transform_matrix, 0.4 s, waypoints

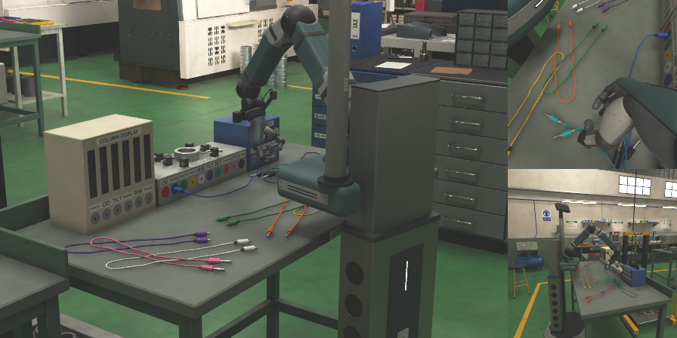R 433 -84 100, -48 -54 -69, -17 83 -53, 14, tips 17 26 106, 18 67 107, 6 44 74. Base. Camera -1358 1534 767, 73 -62 -28, -65 -76 0
matrix: -0.863 -0.167 -0.477 0.433 0.140 0.829 -0.542 -0.084 0.486 -0.534 -0.692 0.100; gripper: 0.014; thumb: 0.017 0.026 0.106; index: 0.018 0.067 0.107; middle: 0.006 0.044 0.074
base: 0.000 0.000 0.000

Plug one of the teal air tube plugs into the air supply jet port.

matrix: -0.778 -0.529 -0.339 0.407 -0.373 0.823 -0.429 -0.125 0.506 -0.208 -0.837 0.081; thumb: 0.017 0.027 0.106
